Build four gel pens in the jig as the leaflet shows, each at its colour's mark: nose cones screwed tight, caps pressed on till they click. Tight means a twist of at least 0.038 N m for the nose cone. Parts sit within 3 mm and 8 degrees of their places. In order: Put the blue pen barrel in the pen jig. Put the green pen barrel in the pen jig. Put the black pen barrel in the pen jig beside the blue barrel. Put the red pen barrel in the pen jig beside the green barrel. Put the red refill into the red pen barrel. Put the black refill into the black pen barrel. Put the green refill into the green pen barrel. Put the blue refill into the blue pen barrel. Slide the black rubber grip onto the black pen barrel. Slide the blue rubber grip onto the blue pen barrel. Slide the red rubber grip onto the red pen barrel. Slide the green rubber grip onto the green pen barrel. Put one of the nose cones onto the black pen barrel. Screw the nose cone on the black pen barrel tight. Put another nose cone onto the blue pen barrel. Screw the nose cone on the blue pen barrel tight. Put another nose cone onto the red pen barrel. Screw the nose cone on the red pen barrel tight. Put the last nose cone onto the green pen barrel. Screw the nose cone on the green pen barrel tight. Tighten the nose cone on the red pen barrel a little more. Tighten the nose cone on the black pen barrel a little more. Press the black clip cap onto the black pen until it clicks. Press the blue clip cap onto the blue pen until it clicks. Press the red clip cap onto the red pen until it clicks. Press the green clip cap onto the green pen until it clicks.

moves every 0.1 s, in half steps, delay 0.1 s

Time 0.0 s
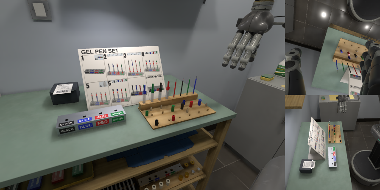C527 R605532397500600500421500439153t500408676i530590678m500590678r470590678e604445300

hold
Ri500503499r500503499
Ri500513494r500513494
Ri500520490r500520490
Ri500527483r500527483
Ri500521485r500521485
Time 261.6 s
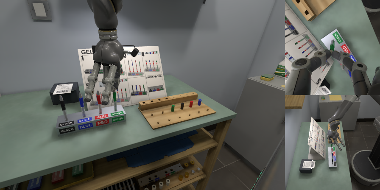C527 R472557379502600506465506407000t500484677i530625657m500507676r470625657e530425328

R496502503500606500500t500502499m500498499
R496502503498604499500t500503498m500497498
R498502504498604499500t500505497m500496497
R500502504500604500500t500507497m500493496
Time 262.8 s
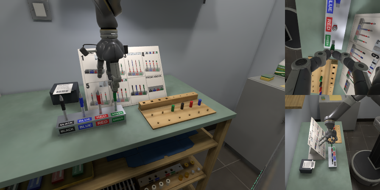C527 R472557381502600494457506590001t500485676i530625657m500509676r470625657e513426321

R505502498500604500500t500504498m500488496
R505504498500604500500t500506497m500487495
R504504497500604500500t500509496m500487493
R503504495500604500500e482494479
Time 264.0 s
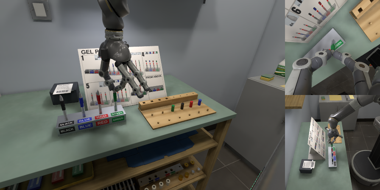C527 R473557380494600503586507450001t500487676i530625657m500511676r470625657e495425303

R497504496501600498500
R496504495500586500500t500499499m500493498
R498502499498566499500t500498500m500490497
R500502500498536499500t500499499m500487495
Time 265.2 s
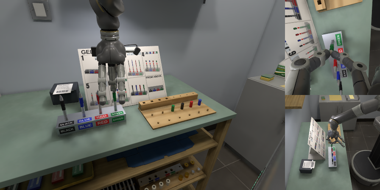C527 R473557379499600506513506401002t500482676i530625657m500507676r470625657e482433294

Rt500496500m500501500
Rt500496500m500503500
Rt500494500m500509501
Rt500497500m500510502
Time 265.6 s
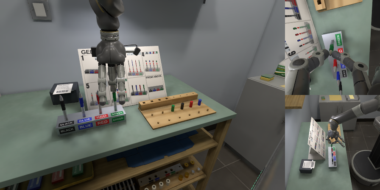C527 R472557379499600506513506401007t500478677i530625657m500508675r470625657e482433294

Rt500500499m500509502
hold
Rm500503501
Rt500501500
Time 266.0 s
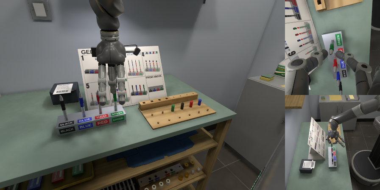C527 R472557379499600506513506401019t500477676i530625657m500519678r470625657e482433294

hold
R500502500498486499500
R501504503492460498500
R500504504489434496500
R502506505488412493500
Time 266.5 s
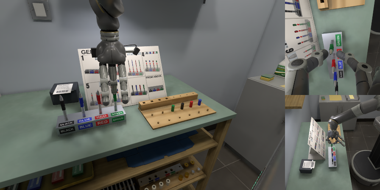C527 R472558379499600503527503404020t500477676i530625657m500520678r470625657e483433296

R500506504489398491500
R496504503490394492500
R497502501493396492500
R500502500497398496500e526484515
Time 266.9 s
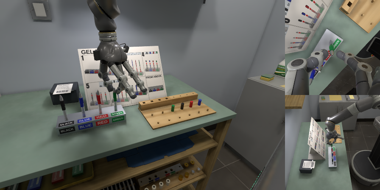C527 R472559380505600497580494440020t500477676i530625657m500520678r470625657e488433304

R501500498500396500500
R503498499500396500500
R500498500500396500500
R498500499500396500500
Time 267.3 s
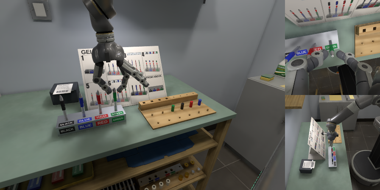C527 R473559380509600502596491526020t500477676i530625657m500520678r470625657e495428307

R500500500500396500500
R503500499500396500500
R501500498499398502500
R500500500499396502500
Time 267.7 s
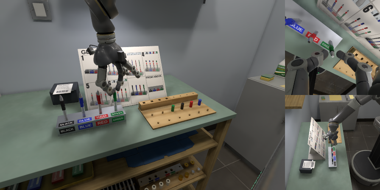C527 R472559380505600508555491583020t500477676i530625657m500520678r470625657e503424310

R503500499500396500500
R502498501500396500500
R500498500500396500500
R502500501498396499500
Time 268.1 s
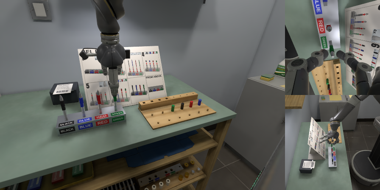C527 R472559380498600509478491597020t500477676i530625657m500520678r470625657e514421316

R502502501497398501500
R502500501499400502500
R502500501500402500500
R500500500500402500500e548520538
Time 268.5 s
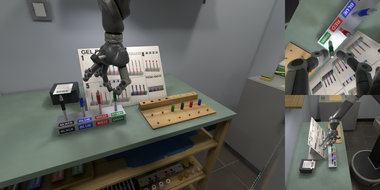C527 R472559380493600505415491551020t500477676i530625657m500520678r470625657e525422324

R500502500497402501500
R501500503497402501500
R500500500500402500500
R498500499500400500500
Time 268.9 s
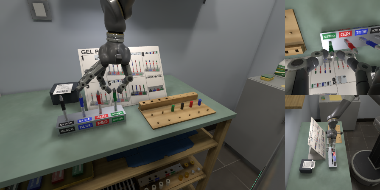C527 R472559380492600497406491468020t500477676i530625657m500520678r470625657e535427332

R499500502500400500500
R499502502500400500500
R500500500500404500500
R498500499500418500500
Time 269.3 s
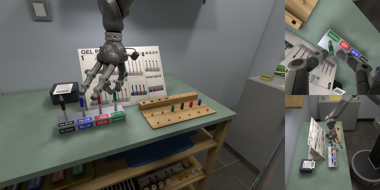C527 R472559380496600492455491411020t500477676i530625657m500520678r470625657e539432336

R498500499500436500500
R500500500500464500500
R500500500
hold
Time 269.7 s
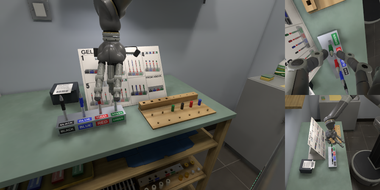C527 R472559380500600491503491400020t500477676i530625657m500520678r470625657e539435338

hold
R502500501
hold
hold
hold
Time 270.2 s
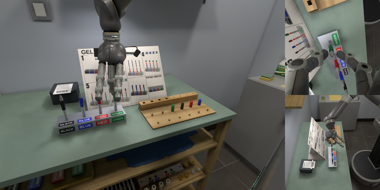C527 R473559380500600491502491400020t500477676i530625657m500520678r470625657e539435338

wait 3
Rt500506500m500488498
hold
Rm500489498
Rt500504500m500492498
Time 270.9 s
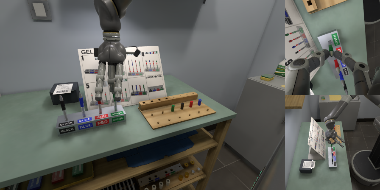C527 R473559380500600491502491400008t500481676i530625657m500512677r470625657e539435338

Rt500506499m500487495
Rt500508498m500485493
Rt500510497m500484492
Rt500513496m500483492
Rt500515494
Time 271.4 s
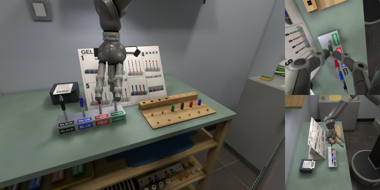C527 R473559380500600491502491400006t500481677i530625657m500510677r470625657e539435338

hold
hold
R500500500500526500500
R500500500500556500500
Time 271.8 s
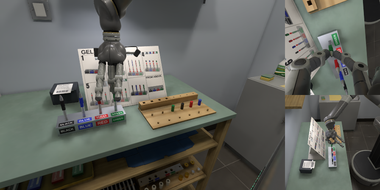C527 R473559380500600491499491400005t500482677i530625657m500510677r470625657e539435338

R501500498500578500500
R501500498500592500500
R498500499500598500500
R498500499500600500500
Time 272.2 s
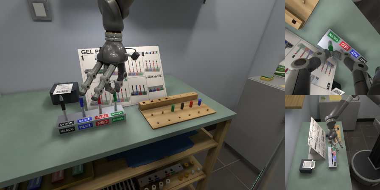C527 R472559380495600493441491420005t500482676i530625657m500510677r470625657e538432336

R500500500500600500500
R500500500500600500500
R500500500500600500500
R500500500500598500500
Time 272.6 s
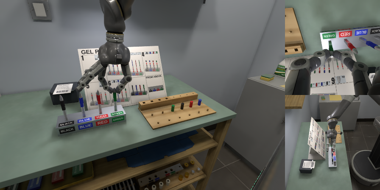C527 R472559380492600499401491485005t500482676i530625657m500511677r470625657e533427331

R500498500500598500500
R500500500500600500500
R500500500502600501500
R500500500502602501500
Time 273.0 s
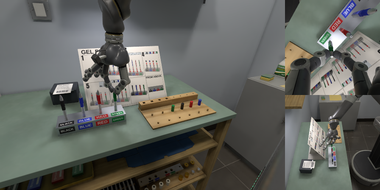C527 R472560381493600505419491558005t500482676i530625657m500511677r470625657e525423324

R502498501500604500500
R502498501501604498500
R500500500501604498500e452504471
R501500498500604500500
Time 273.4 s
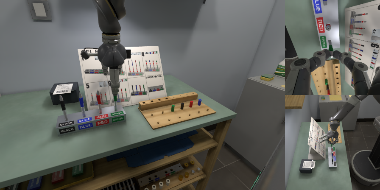C527 R473559381499600509486491599005t500482676i530625657m500511677r470625657e514421316

R502500501500604500500
R500500500500604500500
R499502497501602498500
R500500500501602498500
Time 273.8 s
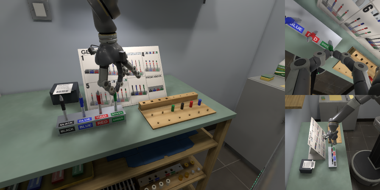C527 R473559381505600507562492578005t500483676i530625657m500511677r470625657e504424311

R500500500500604500500
R500500500500604500500
R501502498500604500500
R501500498500604500500
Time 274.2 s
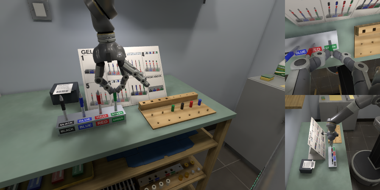C527 R473559381508600501599492508005t500483676i530625657m500511677r470625657e494429307

R501500498500604500500
R500500500500604500500
R500502500498602499500
R500502500498602499500
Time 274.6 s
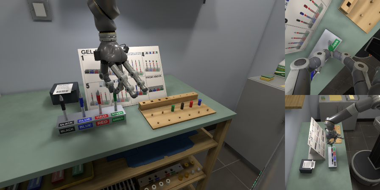C527 R473559380507600495580492441005t500483676i530625657m500511677r470625657e488434305

R498500499500594500500e483516493
R501500498500578500500
R501500498500552500500
R500500500
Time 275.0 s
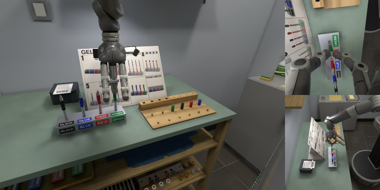C527 R473560380501600491517491402005t500483676i530625657m500511677r470625657e484438303

R500500500500502500500
hold
R502500501500500500500
hold
R500500500t500501500m500497499
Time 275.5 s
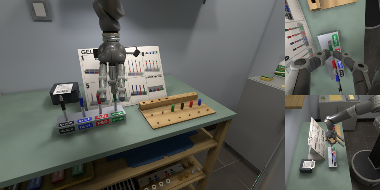C527 R473560380501600491513491401005t500483676i530625657m500511677r470625657e483438303

Rt500501500m500499500
Rt500499500m500501500
Rt500497499m500502499
R500500500500486500500t500496499m500503499
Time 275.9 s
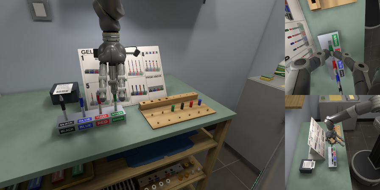C527 R473560380501600491513491401008t500481677i530625657m500513678r470625657e483438303

R500500500500460500500t500494500m500507500
R501498503500432500500t500497500
R501498503500410500500t500499500
R499498502500398500500
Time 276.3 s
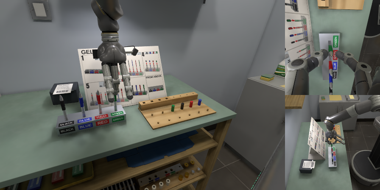C527 R473560380503600492534491406018t500477676i530625657m500518677r470625657e485437304

R500500500500396500500
R498500499500396500500
R500498500500396500500
R500498500500396500500
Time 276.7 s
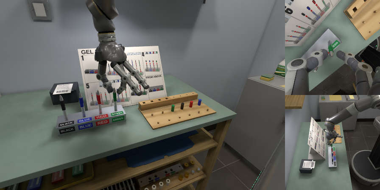C527 R473560380508600497594491467021t500477676i530625657m500520678r470625657e490433306

R501500498500396500500
R501500498500396500500
R501500498500396500500
R500498500500398500500e547476519
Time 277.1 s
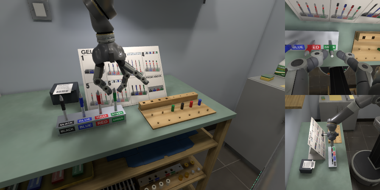C527 R473560380508600504588491546021t500477676i530625657m500520678r470625657e496427308

R500500500500398500500
R502500501499396502500
R501498498499396502500
R503500499500396500500
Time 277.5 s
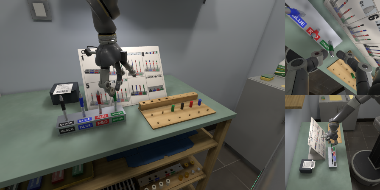C527 R473560381503600509528491596021t500477676i530625657m500520678r470625657e507423313

R502500501500398500500
R500500500497396501500
R502500501497396501500
R502500501500398500500
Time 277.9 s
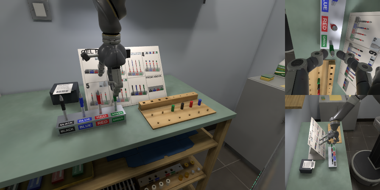C527 R472559380496600508450491586021t500477676i530625657m500520678r470625657e518421319

R500500500500400500500
R500500500499400502500
R502500501499400502500
R502500501500402500500
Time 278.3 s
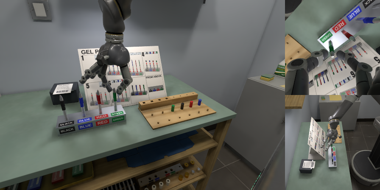C527 R472559380492600503403491525021t500477676i530625657m500520678r470625657e529423326

R499500502498402499500
R499502502498400499500
R501502503500402500500
R500500500500402500500
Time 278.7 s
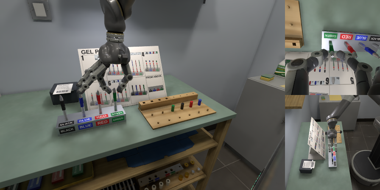C527 R473559380493600496414491450021t500477676i530625657m500520678r470625657e536429333

R498500499500400500500
R497500501500402500500
R500500500500416500500
R500500500500436500500
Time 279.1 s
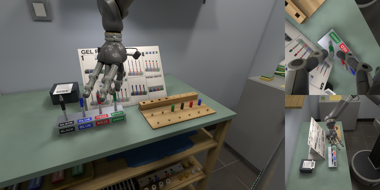C527 R473559380497600492472491404021t500477676i530625657m500520678r470625657e539434337

R500500500500464500500
hold
hold
hold
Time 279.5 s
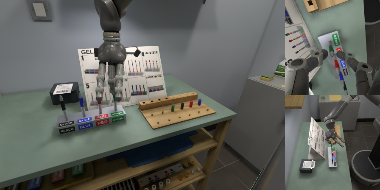C527 R473559381500600491503491400021t500477676i530625657m500520678r470625657e539435338

Rt500507500m500488498
hold
Rm500488498
Rm500491498
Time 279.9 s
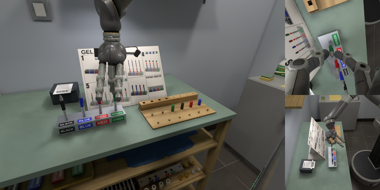C527 R473559381500600491503491400012t500480676i530625657m500514677r470625657e539435338

Rt500505499m500487496
Rt500508497m500485494
Rt500510496m500484492
Rt500513495m500483492
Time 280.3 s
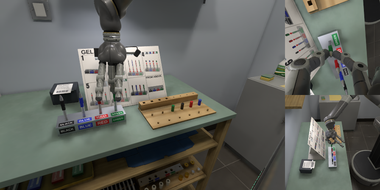C527 R473559380500600491503491400006t500481677i530625657m500510677r470625657e539435338

Rt500515494
hold
hold
R499500497500528500500
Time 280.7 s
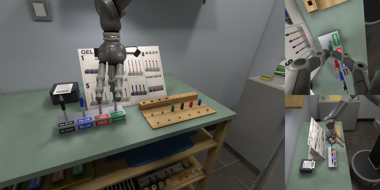C527 R473559381500600491503491400005t500482676i530625657m500510677r470625657e539435338

R499500497500556500500
R499500497500578500500
R499500497500594500500e497484489
R498500499500598500500
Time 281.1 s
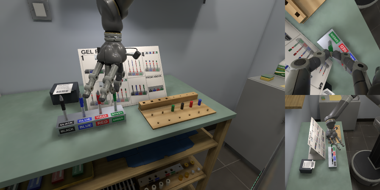C527 R472559380496600492457492410005t500482676i530625657m500510677r470625657e538433337

R499502497500598500500e473472474
R498502499500600500500
R498500499500600500500e465474469
R499500502500598500500
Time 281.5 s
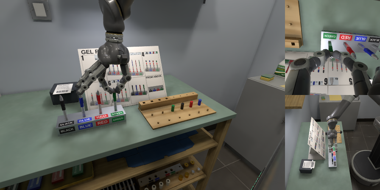C527 R472559380492600497406492466005t500482676i530625657m500510677r470625657e534428331

R499500502500598500500
R499500502500600500500
R500500500500600500500
R502500501502600501500
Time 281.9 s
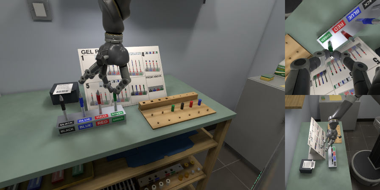C527 R472559381492600503409492541005t500482676i530625657m500510677r470625657e525423325

R502502501502602501500
R500500500500604500500
R502500501500604500500
R502502501501602498500
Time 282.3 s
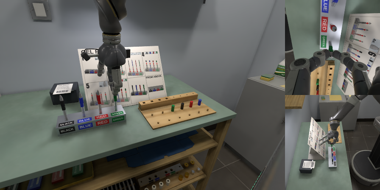C527 R472559381496600508458491590005t500482676i530625657m500510677r470625657e515421317

R502500501501604498500
R500500500500604500500
R500502500500604500500
R503502499501604498500
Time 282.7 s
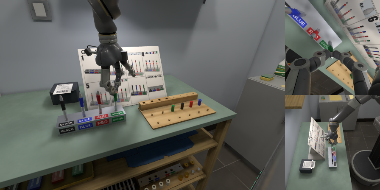C527 R473560381503600508545492589004t500483676i530625657m500510677r470625657e504423311

R502502496501604498500
R502502496500604500500
R502502496500604500500
R500502496498604499500
